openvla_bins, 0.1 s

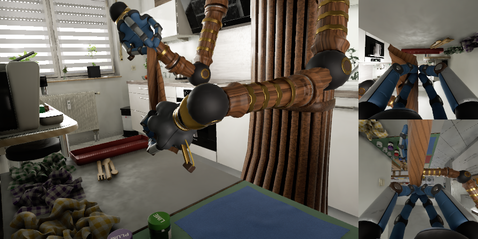R -86 -222 743, 48 62 -62, 75 -65 -8, 7, tips 0 -14 177, 6 -2 174, 1 13 175, -10 2 175. L -70 50 718, -44 28 85, -41 78 -47, 10, tips 0 15 178, 15 0 178, 0 -14 178, -14 0 178. Base. Camera 1100, -5 -97 -22

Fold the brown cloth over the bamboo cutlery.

128 128 128 128 128 128 0 128 128 128 128 128 128 128 128 128 128 128 128 128 128 128 128 128 128 0 128 125 126 123 128 125 129 133 124 132 128 124 128 128 128
